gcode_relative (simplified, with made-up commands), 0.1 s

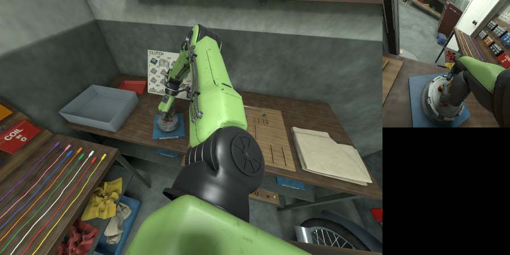R 393 -470 98, -6 1 -100, 21 98 0, 10, tips 17 29 106, 18 64 108, 6 44 74, -10 40 66. Base. Head -66 52. Camera 80 -69 645, 25 -56 -79, -91 -41 0

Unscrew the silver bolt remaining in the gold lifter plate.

G91 G1 X-0.4 Y0.6 Z0.0 A0.5 B0.7 C-3.1 S9.6
